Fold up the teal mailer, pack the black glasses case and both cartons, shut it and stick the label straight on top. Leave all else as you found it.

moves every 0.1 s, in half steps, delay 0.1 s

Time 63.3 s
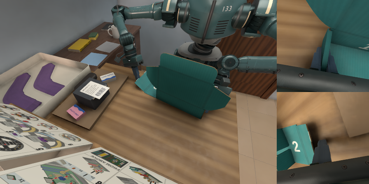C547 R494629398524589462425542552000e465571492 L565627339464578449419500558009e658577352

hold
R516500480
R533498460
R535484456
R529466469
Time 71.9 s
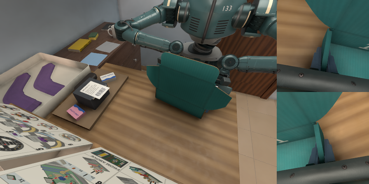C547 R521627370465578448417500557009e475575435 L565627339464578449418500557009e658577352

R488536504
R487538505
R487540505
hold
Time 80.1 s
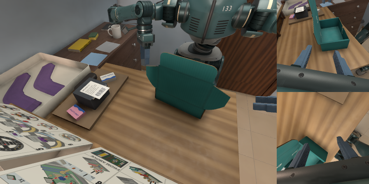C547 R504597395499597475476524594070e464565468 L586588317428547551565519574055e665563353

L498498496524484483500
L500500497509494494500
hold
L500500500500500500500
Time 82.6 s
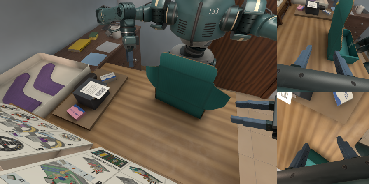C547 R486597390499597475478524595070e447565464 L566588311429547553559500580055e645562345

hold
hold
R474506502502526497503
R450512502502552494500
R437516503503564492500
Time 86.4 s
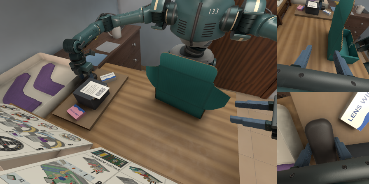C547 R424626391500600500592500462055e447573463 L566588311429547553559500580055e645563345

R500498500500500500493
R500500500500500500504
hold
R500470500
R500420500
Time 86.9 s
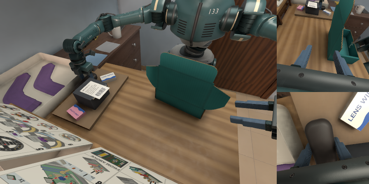C547 R424625391500600500592500462054e447573463 L565588311429547553559499580055e645563345

R504380501
R514368500500496500500
R544394504500490500500
R584436505500482500500
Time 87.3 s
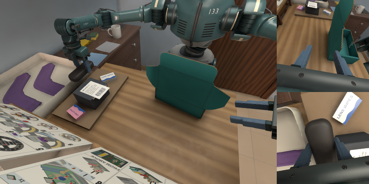C547 R428600392500600500594500465054e447566462 L566588310429547553559500580055e645563345

R615474510500476500500e500494524
R627492510500472500500e500496522
R632500509500472500500e499498512
R632502509501472498500
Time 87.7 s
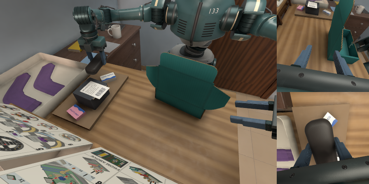C547 R453597394499600500598501482054e447565466 L566588311429547553559500580055e645562345

R632502509501472498500
R632502509501472498500
R635500509498470499500e504488463 Le498500499
R636500507500470497500e507478451
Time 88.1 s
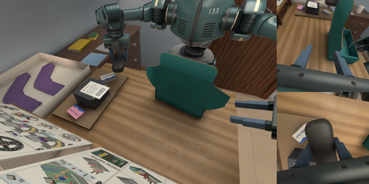C547 R480597397499600500600501503054e447564461 L566588311429547553559499580055e645562345

R635500509500472497500e512480438
R636502507501472498500e517476424
R633502495501468498500e528466407
R629500473501460498500
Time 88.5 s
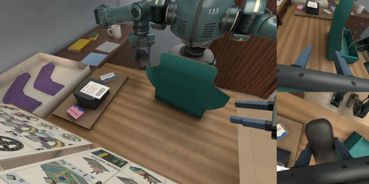C547 R507597398499600500597501524054e451558445 L565588311429547553559500580055e645562345

R620502447500454497500
R609502425500450497500
R601502412500448497500
R598500405501446498500
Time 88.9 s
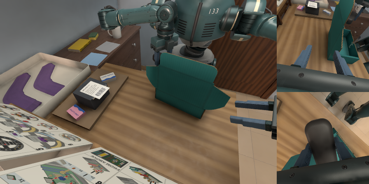C547 R530597385500600500583500555054e465556421 L566588311429547553559500580055e645562345

R594510407498446499500
R588528415498450499500
R566546436498462499500
R534558465
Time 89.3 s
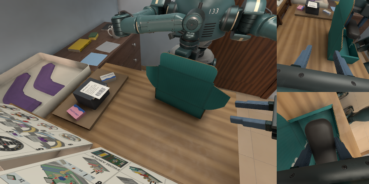C547 R547602369499600501560500580054e483558405 L566588310429547553559500580055e645562345

R508550489498494499500
R498528499
R500508500
hold
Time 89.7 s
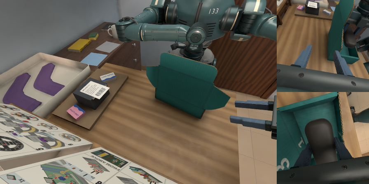C547 R548608367500600500558500582054e483562404 L566588311429547553559500580055e645562345

hold
R498542499
R500582500
R502592504
R505572506
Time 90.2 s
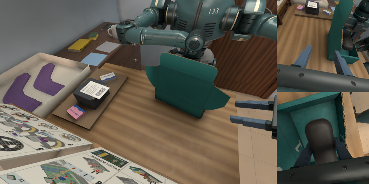C547 R548619367500600500558500582054e483568404 L566588310429547553559499580055e645562345

R506554509
R506540509500500500510
R505520503500500500507
R502508501
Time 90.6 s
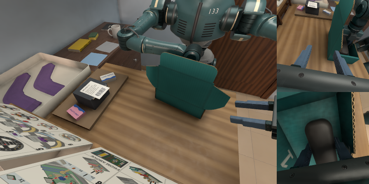C547 R549630369500600500558500582063e483573405 L566588311429547553559500580055e645562345

hold
hold
hold
R500446500
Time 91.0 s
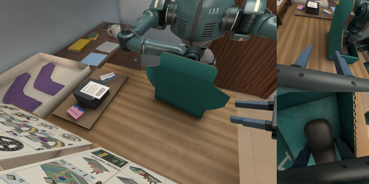C547 R549630369500600500557500582061e483573405 L566588311429547553559500580055e645562345

R499394502
R494370505500496500500
R482384519502488501531
R449426545503470507500
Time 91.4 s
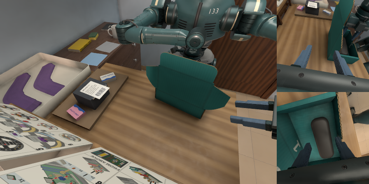C547 R548607370499600500555500584061e482561405 L566588311429547553559500580055e645562345

R418470572502450511500e433452558
R400496584502440514500e417464577
R396500586504438515500e422474584
R395502585506438516500e428476593
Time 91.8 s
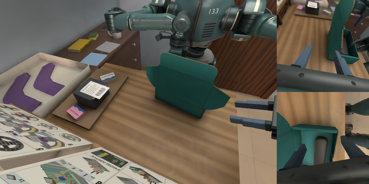C547 R529603386491600499519503598092e467554419 L566588311429547553559500580055e645563345

R391502575506440516500e431482603
R387502536504446512500e440500600
R381502493502454511500
R380502455501464508500
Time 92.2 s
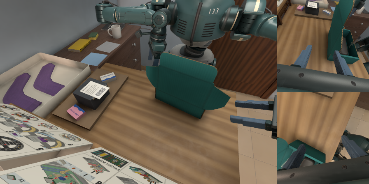C547 R506603394483598495480501598092e454553439 L566588311429547553559500580055e645562345

R383502438500470507500
R385502430498472506500
R387500428495474507500
R387502428495474507500
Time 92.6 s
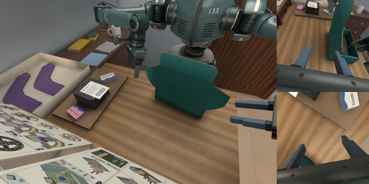C547 R482603380480597490460502592092e451557447 L566588311429547553559500580055e645562345

R387502428497472508500
R388502427498472506500
R388500427497474505500e507498480
R388502427495474507500
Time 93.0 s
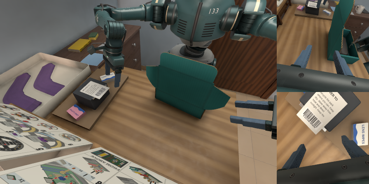C547 R459604364479596484443501582092e451558445 L566588311429547553559500580055e645562345

R389502428495472507500
R391502426495472507500
R393504426494474505500
R403514433497476505500
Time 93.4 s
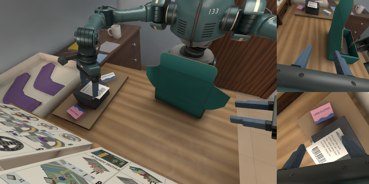C547 R436603349479595477428501570092e455559437 L566588311429547553559500580055e645563345

R413522439497478505500
R436536455497484505500
R467552477498492503500
R491550492
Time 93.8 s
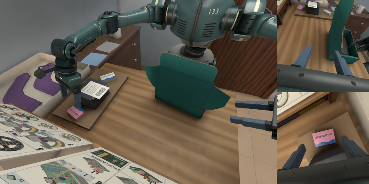C547 R423610340480594473421500561092e461562425 L566588310429547553559500580055e645563345

R500526497
hold
R501500498
hold
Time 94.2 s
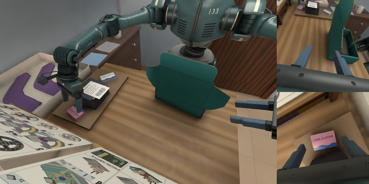C547 R423613340479594473421500561092e461564425 L566588311429547553559500580055e645563345

R498514496500498500500
R496534495
R497548493500496500497
R498548496500498500496
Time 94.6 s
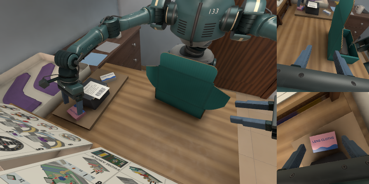C547 R422619339480594473420500559092e462567424 L566588311429547553559500580055e645563345

R498538499
R500526500500500500497
R500514500
R500506500500500500497
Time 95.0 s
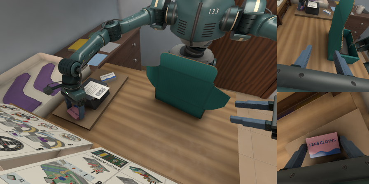C547 R422625339480594473419500559085e463569423 L566588311429547553559500580055e645563345

hold
R500500500500500500497
hold
R500500500500500500497
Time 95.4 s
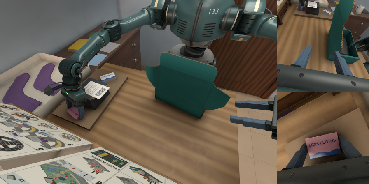C547 R422625339480594473419500559079e463570423 L566588311429547553559500580055e645563345

hold
R500500500500500500497
hold
hold
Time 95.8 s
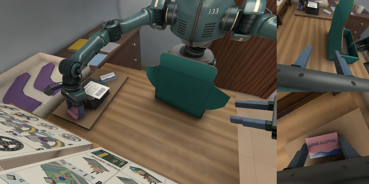C547 R422625339480594473419500559074e463570423 L566588311429547553559500580055e645563345

hold
R500500500500500500497
R500500500500500500496
R500500500500500500508
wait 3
R501444498
R506392502
R530378516
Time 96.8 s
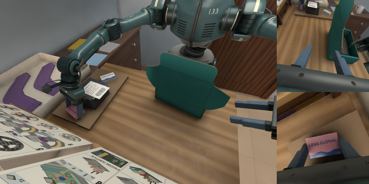C547 R423615339480594473419500559074e462565424 L565588310429547553559499580055e645563345

R555406533500500500500
R578446549
R594478558500500500500
R607498563
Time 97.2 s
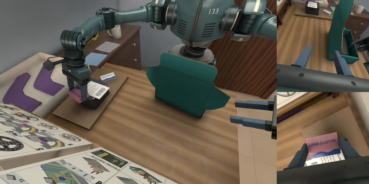C547 R438602348479594472419500559074e454559438 L566588311429547553559500580055e645563345

R614500564500500500500
R618502568
R622502570e489492541
R622502570e493492527
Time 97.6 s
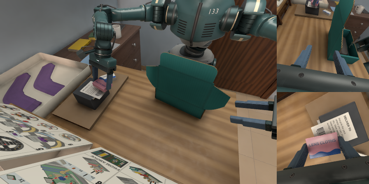C547 R462602362479594472419500559074e450558449 L566588311429547553559500580055e645563345

R622500570e497492515
R622502570e499492504
R623502569500500500500e504488491
R625502565
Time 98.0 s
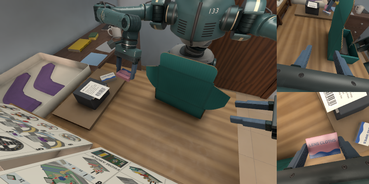C547 R486602377479594472419500559074e450556451 L566588311429547553559500580055e645563345

R626502561
R625500526501498498500
R624500476
R619502434
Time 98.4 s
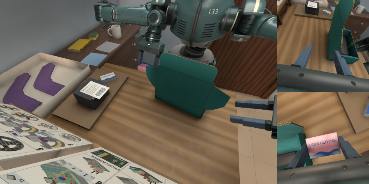C547 R511602383479594472419499558074e457552434 L565588311429547553559500580055e645563345

R613502415
R607500409
R607500406
R605502405498498499500
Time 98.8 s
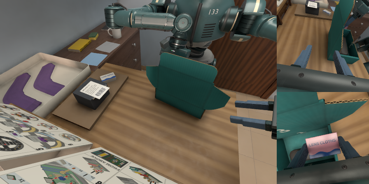C547 R534602365479594473419499559074e477551411 L566588311429547553559500580055e645563345

R604504407
R584516425
R554534450
R524534476
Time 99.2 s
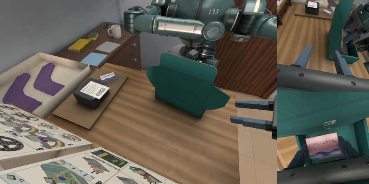C547 R551605350479594473419499558074e495553399 L566588310429547553559500580055e645563345

R507518490
hold
hold
R497546498
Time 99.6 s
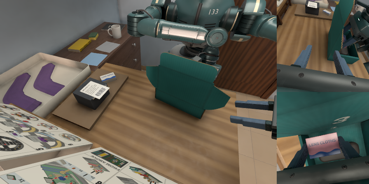C547 R552608349480594472418500558074e496554399 L566588311429547553559500580055e645563345

R495586497
R497594493
R501572491
R503554492
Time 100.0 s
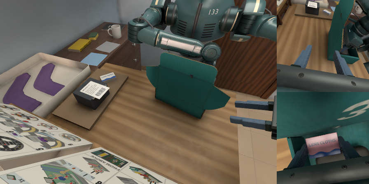C547 R552624348480594472418500558074e497562398 L566588311429547553559500580055e645563345

R502540494500498500510
R502522497500498500507
R501508498500500500500
hold
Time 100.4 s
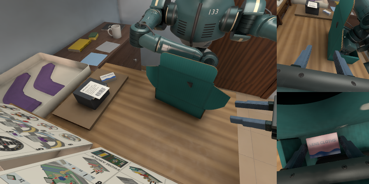C547 R552630347480594472418500557081e498565397 L566588311429547553559500580055e645563345

hold
hold
R508448510
R514398522
R509374528501504498500
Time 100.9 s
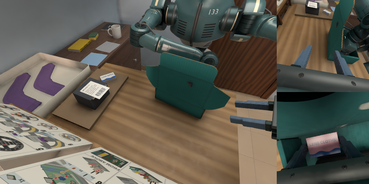C547 R553623348480594472418500558081e497560398 L565588310429547553559499580055e645563345

R493388534501512498516
R455428551501532498500
R418470572502550497500
R397496582502560497500e416474551
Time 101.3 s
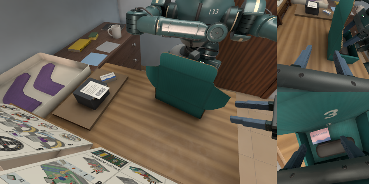C547 R548604357477594476428500569096e489551402 L566588311429547553559500580055e645563345

R393502584501564496500e416468561
R395502585502564497500
R395504585502564497500e419486575
R395502585502564497500e423478586
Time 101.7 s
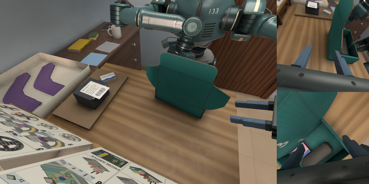C547 R526604374472595488465501594097e472546416 L566588311429547553559500580055e645563345

R395502585503566495500e427486595
R392502571503564495500
R389504554502564497500
R386504538500564497500
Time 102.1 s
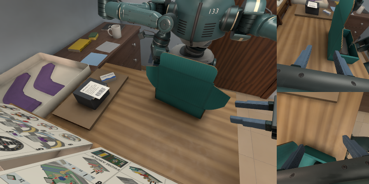C547 R504603390473596502510501600097e457546436 L566588311429547553559500580055e645563345

R384502527500564497500
R384502519498564496500
R385502518498564496500e478512570
R388500517498562499500
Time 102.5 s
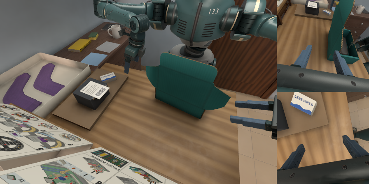C547 R481604395480597512553501585097e450550453 L566588311429547553559500580055e645563345

R388500517498562499500
R389510516497562498500
R398522514497558498500
R433540509498538499500
